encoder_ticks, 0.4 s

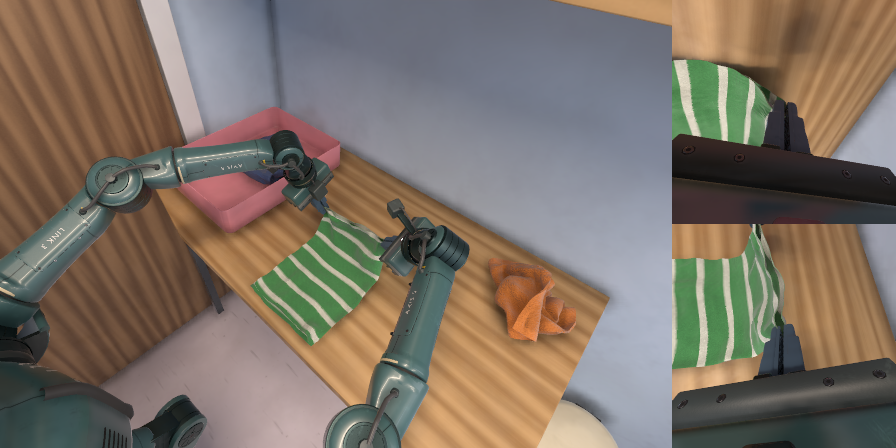R joints 94 16 -77 36 -65 70 -81, 696 -80 892, 29 65 -70, 93 0 37, 2. L joints 112 9 -123 43 -59 66 117, 692 118 869, 37 -10 -93, 93 0 37, 3. Torso joints 180. Base. Camera 252 -340 1475, 50 47 -72, 70 -72 2
3121,2227,1166,2453,1303,2848,1123,2,3323,2147,648,2534,1378,2800,3375,3,180,0,0,2048

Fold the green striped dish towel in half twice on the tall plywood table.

3120,2233,1165,2467,1302,2844,1130,2,3329,2148,639,2543,1386,2794,3378,0,181,0,0,2048
